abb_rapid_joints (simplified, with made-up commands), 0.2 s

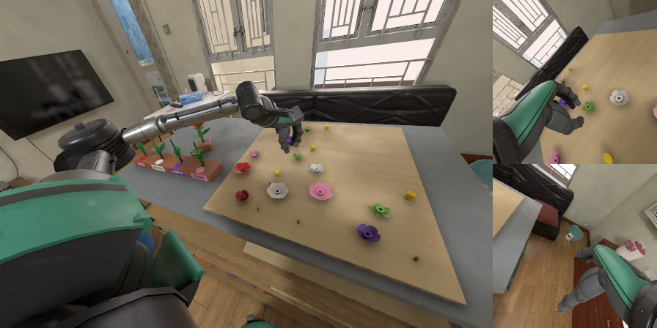R joints 122 73 -66 108 87 -98 34, 483 -323 1134, 0 0 -100, 100 0 0, 96, tips 15 -12 123, 21 106 124, 4 106 125, -13 107 122, -28 104 102. L joints 105 83 -87 122 65 -60 44, 538 300 918, 11 -2 -99, -99 4 -11, 22, tips 15 -28 124, 23 -65 125, 6 -65 125, -10 -41 66, -22 -39 60. Torso joints 165. Base. Head 45 30. Camera 165 64 1216, 49 61 -62, 69 -71 -16
T_ROB_R: MoveAbsJ [122.0,73.2,-65.6,108.2,87.2,-98.2,33.6], v10, fine, tool0;
T_ROB_R: g_MoveTo 96.0;
T_ROB_R: Set_thumb [14.9,-12.0,123.1];
T_ROB_R: Set_index [21.1,105.6,124.2];
T_ROB_R: Set_middle [3.9,106.3,125.3];
T_ROB_R: Set_ring [-12.5,106.7,121.6];
T_ROB_R: Set_little [-28.1,104.4,102.2];
T_ROB_L: MoveAbsJ [105.0,82.7,-87.1,122.0,64.5,-59.7,44.1], v10, fine, tool0;
T_ROB_L: g_MoveTo 22.4;
T_ROB_L: Set_thumb [15.2,-28.0,124.4];
T_ROB_L: Set_index [23.4,-65.2,125.3];
T_ROB_L: Set_middle [6.4,-65.4,125.3];
T_ROB_L: Set_ring [-10.3,-40.6,66.4];
T_ROB_L: Set_little [-21.7,-39.2,59.8];
Set_torso [164.5];
Set_base [0.0,0.0,0.0];
Set_head [44.9,29.7];

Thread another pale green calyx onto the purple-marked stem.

T_ROB_R: MoveAbsJ [122.1,73.2,-65.6,108.2,87.3,-98.2,33.7], v10, fine, tool0;
T_ROB_L: MoveAbsJ [103.8,77.6,-87.7,119.9,60.6,-62.1,49.3], v150, fine, tool0;
T_ROB_L: g_MoveTo 22.6;
T_ROB_L: Set_thumb [15.3,-28.4,124.5];
T_ROB_L: Set_index [23.4,-65.7,125.3];
T_ROB_L: Set_middle [6.4,-65.9,124.8];
T_ROB_L: Set_ring [-10.4,-40.6,66.5];
T_ROB_L: Set_little [-21.4,-39.3,59.8];
